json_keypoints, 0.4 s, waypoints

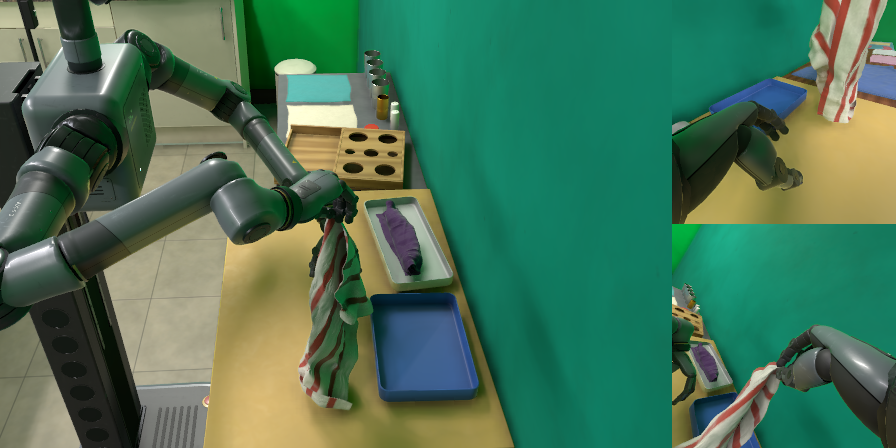R 495 -310 452, 41 35 -84, 63 56 54, 0, tips 19 49 122, 25 65 124, 6 46 124, -13 52 121. L 503 -66 92, -35 -45 -82, -78 62 -1, 60, tips 17 -9 124, 27 -85 124, 6 -85 124, -16 -85 121. Base. Camera 425 -1170 1077, 7 80 -60, 100 -8 1
{"right": {"points": [445.6, -352.4, 553.0, 488.4, -316.0, 446.5, 501.1, -304.8, 457.3], "thumb": [18.9, 49.2, 121.6], "index": [25.2, 64.9, 123.8], "middle": [5.6, 45.8, 124.0], "ring": [-13.0, 52.2, 121.2]}, "left": {"points": [544.7, -12.3, 190.0, 471.4, -41.8, 91.4, 533.9, -91.2, 91.8], "thumb": [17.0, -8.8, 123.6], "index": [27.0, -84.8, 124.5], "middle": [5.6, -85.1, 124.4], "ring": [-16.0, -85.1, 121.1]}, "base": [0.0, 0.0, 0.000]}

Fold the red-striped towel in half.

{"right": {"points": [462.2, -319.7, 550.8, 491.3, -271.9, 444.1, 499.6, -257.3, 454.8], "thumb": [18.5, 54.0, 119.4], "index": [24.8, 62.7, 123.8], "middle": [5.6, 43.9, 123.0], "ring": [-13.1, 52.1, 121.3]}, "left": {"points": [549.6, -7.1, 187.7, 474.6, -38.4, 90.7, 537.4, -88.2, 91.3], "thumb": [17.0, -8.5, 123.6], "index": [27.4, -84.9, 124.5], "middle": [5.6, -85.3, 124.4], "ring": [-16.4, -85.3, 121.1]}}
